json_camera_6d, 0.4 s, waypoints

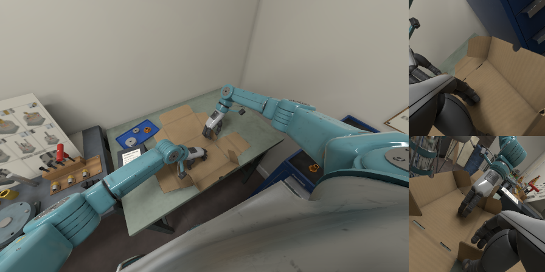R 48 -6 711, 5 66 75, -83 44 -33, 32, tips 16 25 124, 21 71 125, 4 72 125. L -36 130 657, 0 61 79, -78 49 -38, 66, tips 15 -6 125, 21 -86 125, 4 -89 125. Base. Head -26 52. Camera 615, 0 -62 -79
{"right": {"position": [0.048, -0.006, 0.711], "rotation": [0.552, 0.608, -0.571, -0.832, 0.442, -0.335], "gripper": 0.032, "thumb": [0.016, 0.025, 0.124], "index": [0.021, 0.071, 0.125], "middle": [0.004, 0.072, 0.125]}, "left": {"position": [-0.036, 0.130, 0.657], "rotation": [0.622, 0.620, -0.478, -0.783, 0.490, -0.383], "gripper": 0.066, "thumb": [0.015, -0.006, 0.125], "index": [0.021, -0.086, 0.125], "middle": [0.004, -0.089, 0.125]}, "base": [0.000, 0.000, 0.000], "head": [-0.449, 0.908]}

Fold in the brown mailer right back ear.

{"right": {"position": [0.047, -0.005, 0.712], "rotation": [0.551, 0.608, -0.572, -0.833, 0.441, -0.334], "gripper": 0.037, "thumb": [0.015, 0.021, 0.124], "index": [0.021, 0.073, 0.125], "middle": [0.004, 0.073, 0.126]}, "left": {"position": [-0.038, 0.139, 0.664], "rotation": [0.623, 0.618, -0.480, -0.782, 0.491, -0.384], "gripper": 0.068, "thumb": [0.015, -0.006, 0.125], "index": [0.021, -0.087, 0.125], "middle": [0.004, -0.089, 0.125]}, "base": [0.000, 0.000, 0.000], "head": [-0.449, 0.909]}
